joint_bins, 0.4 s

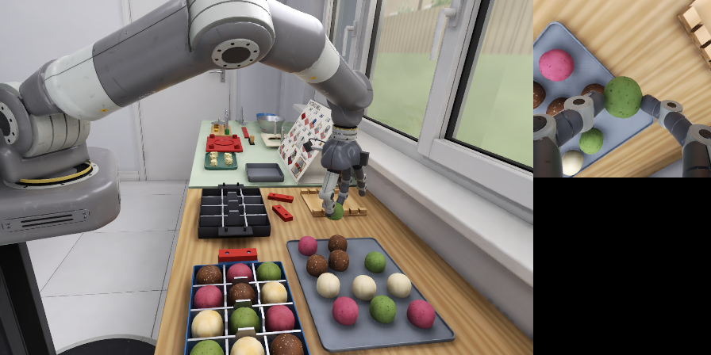R joints 49 63 68 90 -85 82 -21, 667 -75 108, 2 0 -100, 88 48 2, 37, tips 0 -31 176, 30 111 167, 0 30 178, -30 111 167. Torso joints 681. Base. Camera 182 -659 462, 41 84 -37, 91 -42 5

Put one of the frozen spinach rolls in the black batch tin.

116 122 138 161 125 119 177 37 128 128 128 128 128 128 128 128 128 128 128 128 128 128 128 128
